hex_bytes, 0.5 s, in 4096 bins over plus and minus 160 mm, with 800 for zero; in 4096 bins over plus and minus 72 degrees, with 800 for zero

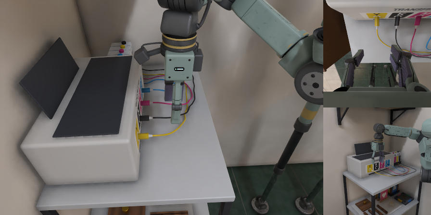R 14 320 394, -6 100 0, -1 0 100, 70. Camera 479, -3 63 77, 100 5 0

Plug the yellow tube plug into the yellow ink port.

done
